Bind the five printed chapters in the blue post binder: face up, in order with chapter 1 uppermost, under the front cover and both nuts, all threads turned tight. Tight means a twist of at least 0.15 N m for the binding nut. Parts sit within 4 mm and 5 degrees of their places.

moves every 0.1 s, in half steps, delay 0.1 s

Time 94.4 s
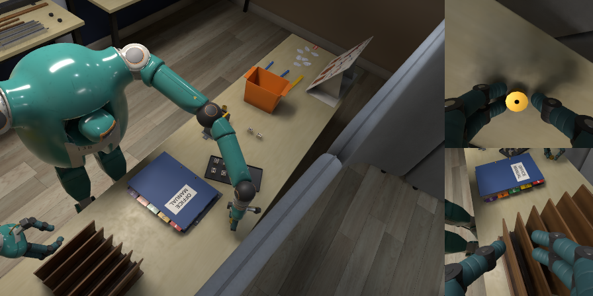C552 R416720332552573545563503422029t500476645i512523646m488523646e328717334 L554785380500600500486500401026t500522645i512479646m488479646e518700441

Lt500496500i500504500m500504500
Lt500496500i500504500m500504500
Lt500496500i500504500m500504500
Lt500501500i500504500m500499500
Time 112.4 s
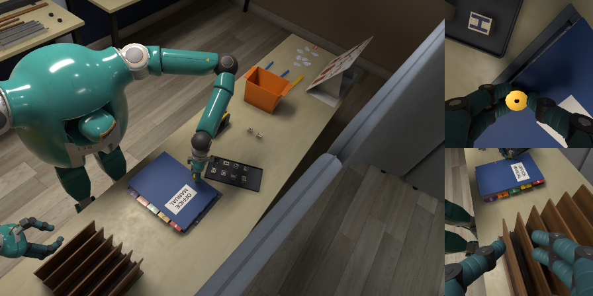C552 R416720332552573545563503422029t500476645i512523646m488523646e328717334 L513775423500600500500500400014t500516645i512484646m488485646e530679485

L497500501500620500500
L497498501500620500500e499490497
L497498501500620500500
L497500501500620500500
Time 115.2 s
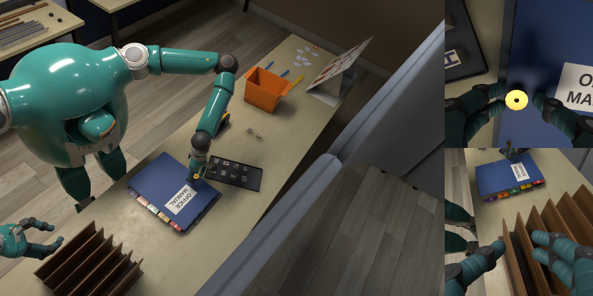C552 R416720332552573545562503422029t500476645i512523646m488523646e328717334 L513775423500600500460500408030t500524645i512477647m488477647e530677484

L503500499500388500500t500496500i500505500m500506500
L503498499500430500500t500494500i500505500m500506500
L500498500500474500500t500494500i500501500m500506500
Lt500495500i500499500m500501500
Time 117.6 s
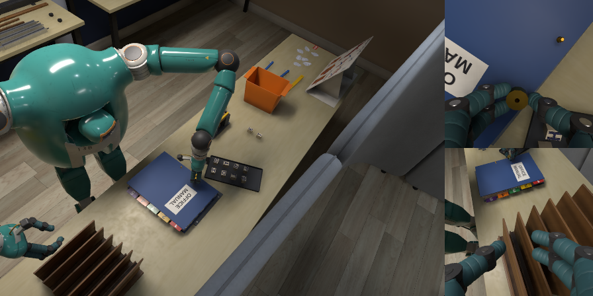C552 R416720332552573545563503422029t500476645i512523646m488523646e328717333 L513775424500600500509500600019t500519645i512482647m488482647e530673482

L497500501499388502500t500503500i500496500m500496500e499504502
L498500499501382503500t500504500i500496500m500496500
L499500497500380500500i500497500m500497499
L498502499500380500500
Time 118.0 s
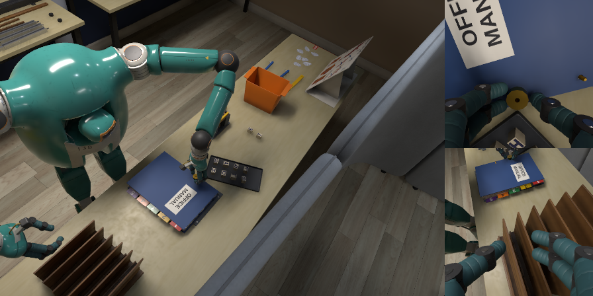C552 R416719332552573545563503422029t500476645i512523646m488523646e328717334 L513775424500600500434500576027t500523645i512479647m488478647e530674483

L499500497499380502500e500504500
L501500498499380502500
L501500498500382500500
L501500498500380500500
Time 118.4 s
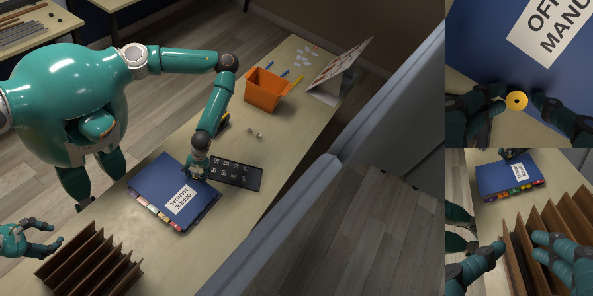C552 R416720332552573545563503422029t500476645i512523646m488523646e328717334 L513775423500600500400500496029t500524645i512478647m488477646e530675483

L502500496500380500500e500504500
L503500499500382500500
L503500499500382500500
L503502499500380500500
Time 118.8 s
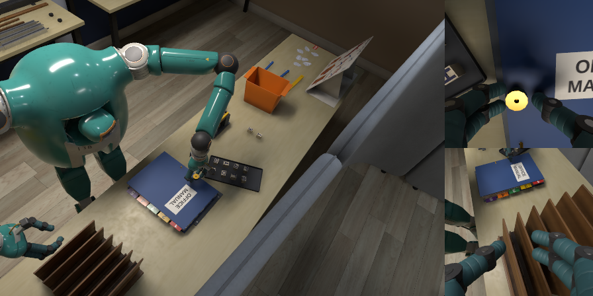C552 R416719332552573545562503422029t500476645i512523646m488523646e328717334 L513775423500600500440500420029t500524645i512478647m488477646e530677484

L503500499500380500500e501502503
L502500501500380500500
L502498501498380499500
L504498502498382499500
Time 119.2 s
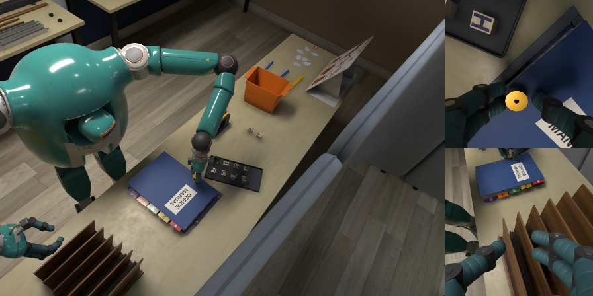C552 R416720332552573545562503422029t500476645i512523646m488523646e328717334 L514775423500600500526500403029t500524645i512478647m488477646e530678485

L503500503499382502500e500502504
L501500503499380502500
L499500502500380500500
L499500502500380500500
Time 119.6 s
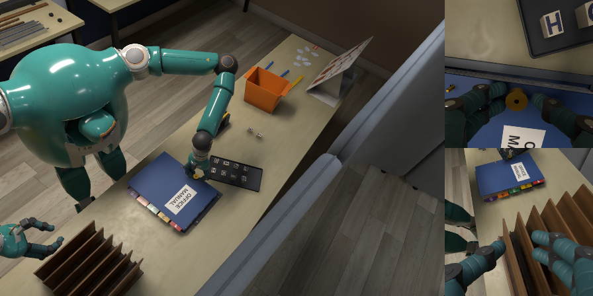C552 R416720332552573545563503422029t500476645i512523646m488523646e328717334 L514775423500600500591500460029t500524645i512478647m488477646e530679486

L499502502499380502500e498504504
L499500502499382502500t500496500i500505500m500504500
L499498502500382500500t500495500i500506500
L497502503500388500500t500495500m500504500
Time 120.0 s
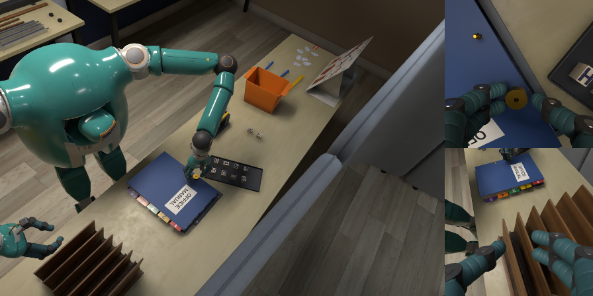C552 R416719332552573545563503422029t500476645i512523646m488523646e328717334 L514775424500600500589500546026t500522645i512480647m488479646e530681488

L497500501500430500500t500495500i500506500m500504500e500500500
L500500500500474500500t500495500i500500499m500505500
Lt500498500m500499500
Lt500493497i500507498m500506498
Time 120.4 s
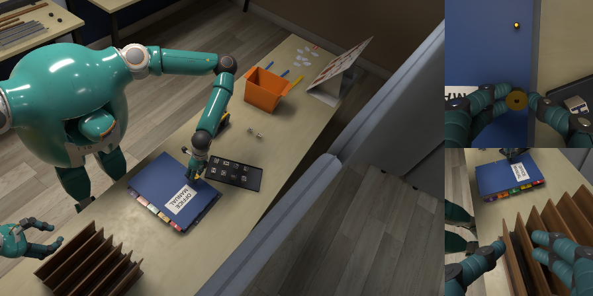C552 R416719332552573545563503422029t500476645i512523646m488523646e328717334 L514775424500600500562500579018t500517646i512483647m488481647e530681488

L500500500500510500500t500485493i500514495m500512495
L500500500500550500500t500477488i500521492m500520492
L503500499500594500500t500474486i500523490m500522491
L503498499500616500500t500473485i500523490m500522491
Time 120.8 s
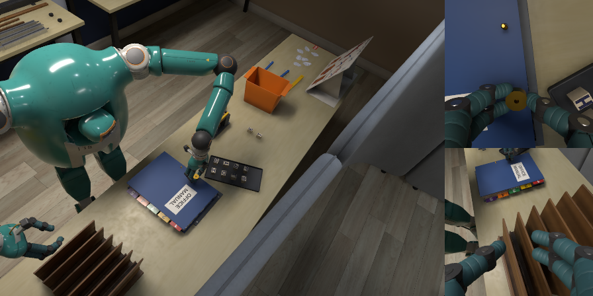C552 R416720332552573545562503422029t500476645i512523646m488523646e328717334 L514775424500600500580500560014t500515645i512485646m488483646e530681488

L501498498500620500500t500471484i500524489m500523490e501490492
L501498498501620498500t500470482i500525488m500524489
L501498498501620498500
L499498497501620498500e500492491
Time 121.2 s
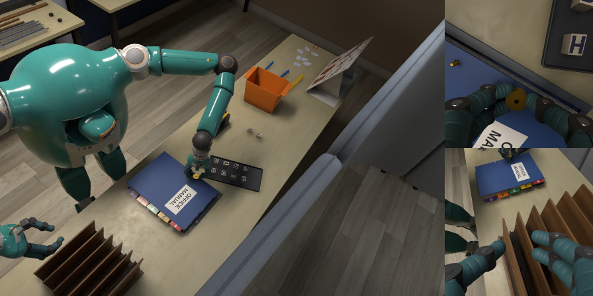C552 R416720332552573545563503422029t500476645i512523646m488523646e328717334 L514775423500600500597500476013t500515645i512486646m488484646e530680487

L499498497500620500500
L499498497500622500500
L498498499501620498500e501492494
L498498499501620498500
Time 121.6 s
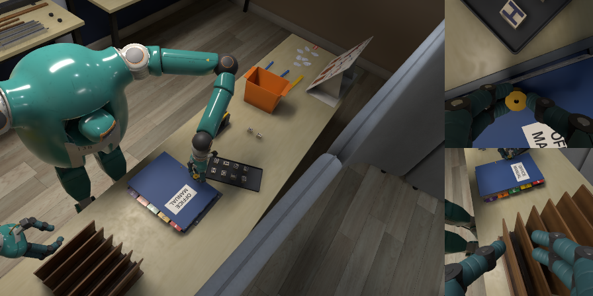C552 R416720332552573545563503422029t500476645i512523646m488523646e328717334 L514775423500600500541500409013t500515644i512486646m488484646e530679486

L498498499500620500500
L498498499500620500500e500490496
L497498501498620499500
L497498501500620500500
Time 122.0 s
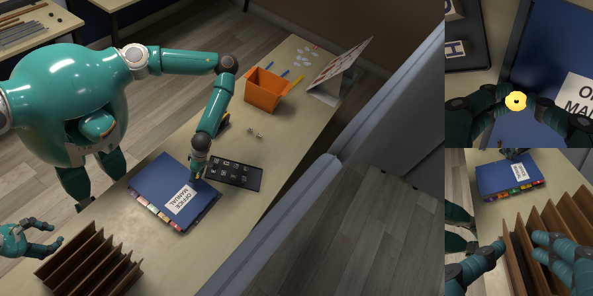C552 R416719332552573545563503422029t500476645i512523646m488523646e328717334 L513775423500600500455500411013t500515644i512486646m488484646e530678484

L499498502500620500500
L499498502500620500500e499488497
L499498502500620500500
L499498502500618500500
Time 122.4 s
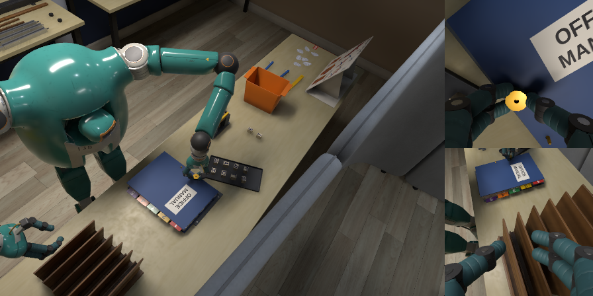C552 R416719332552573545563503422029t500476645i512523646m488523646e328717334 L513775423500600500402500480013t500515644i512486646m488484646e530676483

L501498503500618500500
L501498503500620500500e500488496
L501498503500620500500
L501498503500620500500
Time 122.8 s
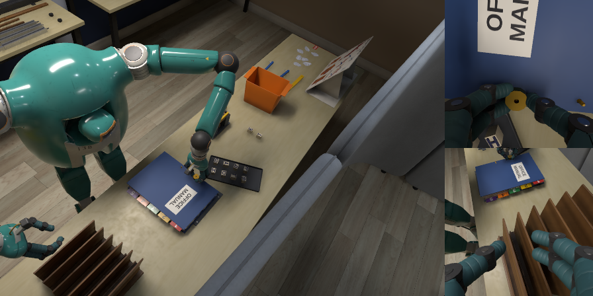C552 R416720332552573545562503422029t500476645i512523646m488523646e328717334 L513775424500600500423500564013t500515644i512486646m488484646e530675483

L501498503500620500500t500477488i500519492m500518492
L502498501501622498500t500492497i500507498m500506498e499488493
L502498501501604498500t500501500i500499500m500499500
L500498500500520500500t500502500i500498500m500498500
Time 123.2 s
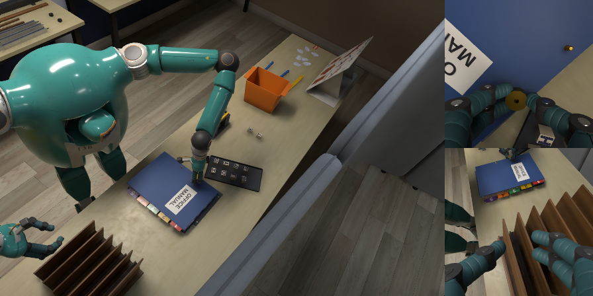C552 R416719332552573545563503422029t500476645i512523646m488523646e328717334 L513775424500600500500500600015t500516645i512485647m488483646e530673483

L497498501499432502500t500502500i500497500m500497500
L497500501500390500500t500503500i500496500m500497500
L498502499502380501500t500505500i500494500m500496500e501504498
L499502497499380502500t500505500i500495499m500497500
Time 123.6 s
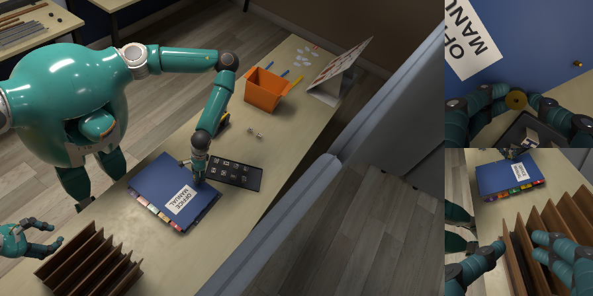C552 R416720332552573545562503422029t500476645i512523646m488523646e328717334 L513775424500600500454500589022t500520645i512480647m488479646e530674483

L499500497500380500500i500497500
L498500499500380500500
L500498496500380500500e501506498
L501500498499380502500
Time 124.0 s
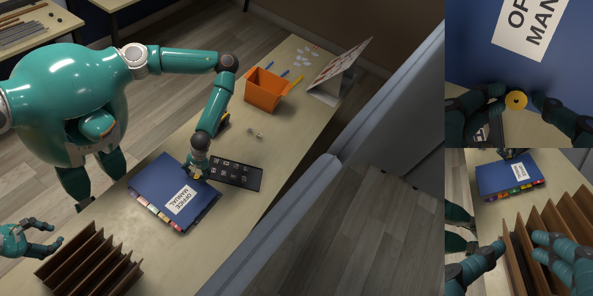C552 R416720332552573545562503422029t500476645i512523646m488523646e328717334 L513775424500600500402500519030t500524645i512477646m488477646e530675483

L502500496498380499500
L503500499500380500500e500504500
L501500498499380502500
L503500499500380500500
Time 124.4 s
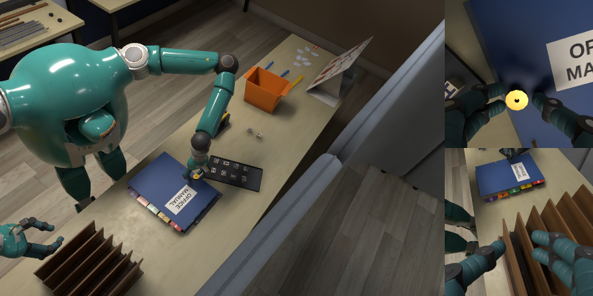C552 R416720332552573545563503422029t500476645i512523646m488523646e328717334 L513775423500600500424500435030t500524645i512477647m488477646e530677484

L503500499500380500500
L503500499500382500500e501502503
L504500502500382500500
L504498502500380500500
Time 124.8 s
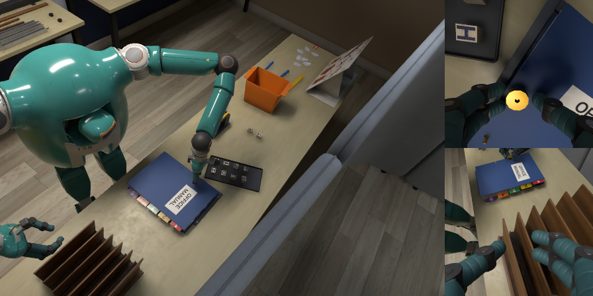C552 R416720332552573545563503422029t500476645i512523646m488523646e328717334 L514775423500600500502500400030t500524645i512477647m488477646e530678485

L501500503500380500500
L501500503500380500500e498502504
L501500503500380500500
L502500501498380499500
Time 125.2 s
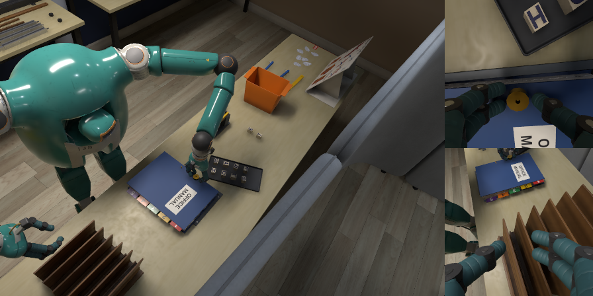C552 R416719332552573545563503422029t500476645i512523646m488523646e328717334 L514775423500600500580500440030t500524645i512477647m488477646e530679486

L498504504499380502500
L499500502499380502500e500502504
L499500502500380500500t500497500i500504500m500503500
L497498501500382500500t500496500i500505500m500504500
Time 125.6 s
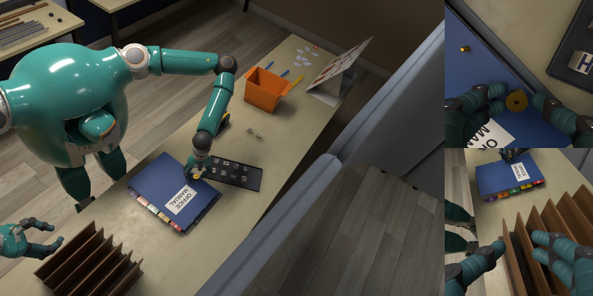C552 R416720332552573545562503422029t500476645i512523646m488523646e328717334 L514775424500600500597500525030t500524645i512477647m488477646e530681487

L497500501500388500500i500505500m500504500
L499500502500430500500t500496500i500505500m500504500
L499500502500474500500t500496500i500505500m500504500
Lt500496500i500505500m500499500
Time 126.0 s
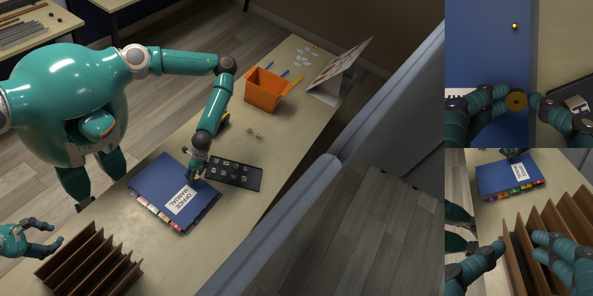C552 R416720332552573545563503422029t500476645i512523646m488523646e328717334 L514775424500600500563500578020t500519645i512482647m488481647e530682488

L500500500t500496501i500501500m500499500
L500500500500508500500t500494498i500506498m500507498e502492496
L501500498500542500500t500483492i500515494m500517494e501490494
L503500497500580500500t500479488i500519491m500521492
